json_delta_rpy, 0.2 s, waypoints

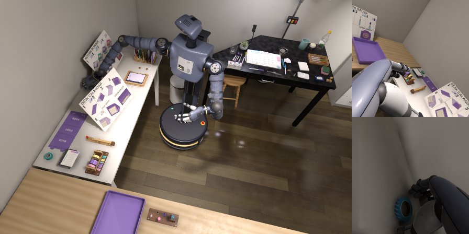R 448 -737 798, -13 -32 -94, 81 -59 9, 68, tips 14 5 124, 21 88 126, 4 88 125, -12 89 122, -27 91 109. L 531 188 1184, 2 -95 -31, -100 -1 -4, 96, tips 15 12 123, 21 -106 124, 4 -106 125, -13 -107 122, -28 -104 102. Base. Camera 1281 523 2264, -52 -25 -81, -49 87 4

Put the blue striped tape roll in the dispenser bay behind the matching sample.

{"right": {"position": {"x": -0.5, "y": -0.8, "z": -2.6}, "rotation": {"roll": -0.1, "pitch": -0.1, "yaw": 0.1}, "thumb": {"thumb_x": 1.2, "thumb_y": 0.0, "thumb_z": 0.2}, "index": {"index_x": 0.0, "index_y": 0.2, "index_z": 0.0}, "middle": {"middle_x": -0.1, "middle_y": 0.3, "middle_z": 0.0}, "ring": {"ring_x": -0.3, "ring_y": 0.6, "ring_z": 0.5}, "little": {"little_x": 0.2, "little_y": 0.3, "little_z": 0.3}}, "left": {"position": {"x": 0.1, "y": -0.5, "z": -0.1}}}
